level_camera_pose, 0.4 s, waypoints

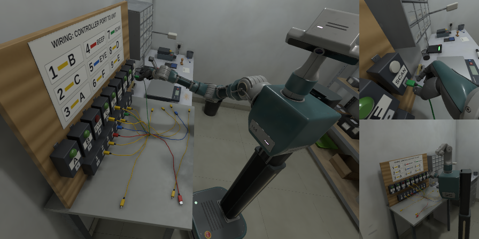R -177 565 1045, -79 62 6, 8 0 100, 7, tips 15 31 125, 15 63 126, 6 43 74, -10 40 65, -22 39 60. Base. Camera 1562, 10 65 76, 99 -15 0
R456641511421562506508500600007t500500500i500500500m500500500r500500500l500500500 B500500500

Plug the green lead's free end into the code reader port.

R455641511421561507508500600000t500510498i502488497m500500498r500500498l501501498 B500500501
